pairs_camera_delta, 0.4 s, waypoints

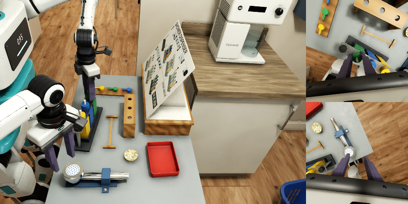R -265 169 722, -10 75 65, -52 52 -68, 50. L -267 -30 1033, -11 75 65, 57 59 -58, 32. Base. Camera 1638, 10 -75 -65

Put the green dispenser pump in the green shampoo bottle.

R: position x=+0 y=+0 z=+0 rotation rx=-0.1 ry=-0.1 rz=+0.1 | L: position x=+1 y=+2 z=+0 rotation rx=-5.1 ry=+38.0 rz=+33.3 grip=-10
